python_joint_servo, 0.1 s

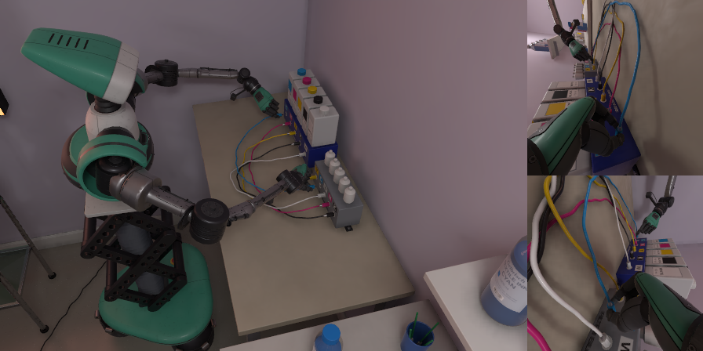R joints 79 42 -92 78 105 -25 -86, 645 -121 53, 67 1 -75, -2 100 0, 2, tips 15 34 124, 16 59 126, 7 45 63, -10 43 56, -22 42 51. L joints 63 54 -65 59 129 -49 -132, 648 343 50, 71 -4 -70, 6 100 0, 3, tips 16 -34 124, 16 -59 126, 7 -45 63, -10 -43 56, -22 -42 51. Torso joints 296. Base. Camera 237 -1101 1138, 17 69 -70, 97 -24 -1
right.servo_j([1.376, 0.740, -1.603, 1.367, 1.838, -0.439, -1.499])
right.gripper.move(0.002)
right.move_thumb(0.015, 0.034, 0.124)
right.move_index(0.016, 0.059, 0.126)
right.move_middle(0.007, 0.045, 0.063)
right.move_ring(-0.010, 0.043, 0.056)
right.move_little(-0.022, 0.042, 0.051)
left.servo_j([1.094, 0.936, -1.142, 1.027, 2.250, -0.856, -2.312])
left.gripper.move(0.003)
left.move_thumb(0.016, -0.034, 0.124)
left.move_index(0.016, -0.059, 0.126)
left.move_middle(0.007, -0.045, 0.063)
left.move_ring(-0.010, -0.043, 0.056)
left.move_little(-0.022, -0.042, 0.051)
torso.move(0.296)
base.move(0.000, 0.000, 0.000)

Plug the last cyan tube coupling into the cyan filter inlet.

right.servo_j([1.356, 0.715, -1.575, 1.317, 1.869, -0.457, -1.553])
right.gripper.move(0.000)
right.move_thumb(0.016, 0.046, 0.120)
right.move_index(0.018, 0.046, 0.122)
right.move_little(-0.021, 0.042, 0.051)
left.servo_j([1.108, 0.901, -1.139, 0.973, 2.241, -0.871, -2.325])
left.gripper.move(0.000)
left.move_thumb(0.017, -0.046, 0.120)
left.move_index(0.018, -0.046, 0.122)
left.move_middle(0.007, -0.045, 0.062)
left.move_little(-0.021, -0.042, 0.051)
